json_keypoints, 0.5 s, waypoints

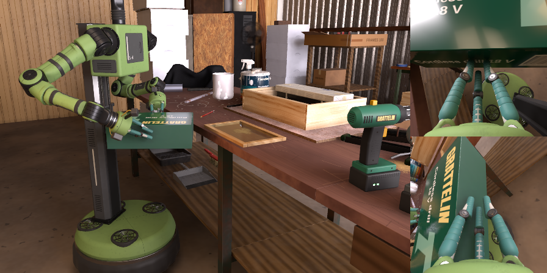R 348 -321 614, 61 62 -49, 61 -76 -20, 21. L 259 -63 609, 33 -72 -61, -75 -59 29, 21. Camera 997 -1496 993, -32 91 -28, 94 33 -1
{"right": {"points": [274.7, -395.7, 673.5, 335.3, -305.6, 618.4, 360.6, -337.1, 610.1]}, "left": {"points": [219.1, 24.0, 682.0, 243.3, -74.8, 615.2, 274.4, -50.4, 603.2]}}

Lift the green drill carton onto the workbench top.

{"right": {"points": [271.3, -384.1, 712.1, 327.1, -289.7, 658.9, 353.8, -320.2, 649.2]}, "left": {"points": [221.3, 14.1, 722.8, 245.5, -86.5, 658.6, 277.0, -62.3, 646.0]}}
